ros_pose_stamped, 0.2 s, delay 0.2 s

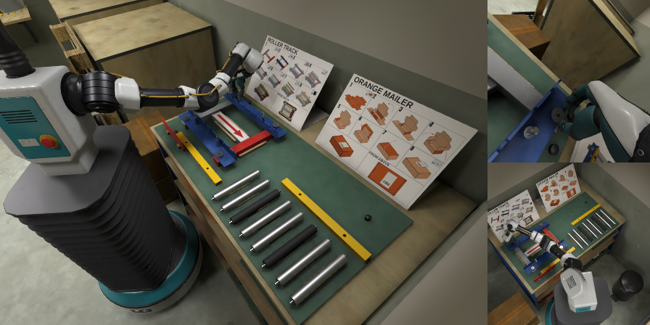R 501 -569 61, 0 0 -100, 74 68 0, 21, tips 15 28 125, 23 63 125, 6 64 125, -10 41 66, -21 39 60. Base. Camera -639 -605 757, 69 3 -73, -3 -100 -6
pose: {position: {x: 0.5014, y: -0.5689, z: 0.0614}, orientation: {x: 0.403, y: 0.915, z: 0.001, w: 0.002}}
gripper: {position: 0.0209}
thumb: {thumb_x: 0.0153, thumb_y: 0.0280, thumb_z: 0.1247}
index: {index_x: 0.0229, index_y: 0.0633, index_z: 0.1247}
middle: {middle_x: 0.0062, middle_y: 0.0644, middle_z: 0.1253}
ring: {ring_x: -0.0102, ring_y: 0.0406, ring_z: 0.0660}
little: {little_x: -0.0213, little_y: 0.0388, little_z: 0.0599}
base: {forward: 0.0000, left: 0.0000, turn_left: 0.000}

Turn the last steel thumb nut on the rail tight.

pose: {position: {x: 0.4840, y: -0.5574, z: 0.0617}, orientation: {x: 0.403, y: 0.915, z: 0.000, w: 0.002}}
gripper: {position: 0.0219}
thumb: {thumb_x: 0.0160, thumb_y: 0.0291, thumb_z: 0.1238}
index: {index_x: 0.0230, index_y: 0.0642, index_z: 0.1247}
middle: {middle_x: 0.0062, middle_y: 0.0647, middle_z: 0.1254}
little: {little_x: -0.0210, little_y: 0.0388, little_z: 0.0600}
base: {forward: 0.0000, left: 0.0001, turn_left: 0.000}
